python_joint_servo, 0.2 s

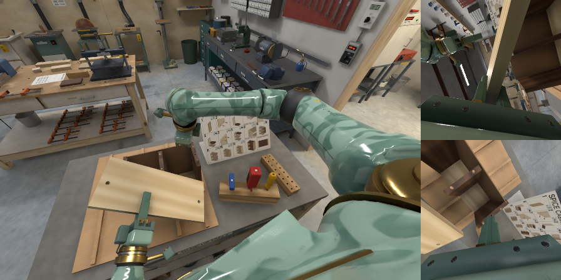R joints 74 38 -80 105 94 -109 46, 485 -174 1204, 30 -8 -95, 77 -57 29, 0. L joints 25 34 -88 117 -53 -69 -6, 361 17 1181, 89 -46 7, 31 47 -82, 16. Torso joints 587. Base. Head -30 45. Camera 85 -41 1628, 61 -35 -71, -50 -87 0
right.servo_j([1.283, 0.655, -1.400, 1.827, 1.642, -1.902, 0.798])
right.gripper.move(0.000)
left.servo_j([0.441, 0.601, -1.530, 2.046, -0.930, -1.198, -0.108])
left.gripper.move(0.016)
torso.move(0.587)
base.move(0.000, 0.000, 0.000)
head.move(-0.525, 0.786)

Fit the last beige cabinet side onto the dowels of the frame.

right.servo_j([1.242, 0.692, -1.382, 1.830, 1.563, -1.844, 0.621])
left.servo_j([0.384, 0.476, -1.411, 2.003, -0.829, -1.232, -0.010])
left.gripper.move(0.000)
head.move(-0.522, 0.785)
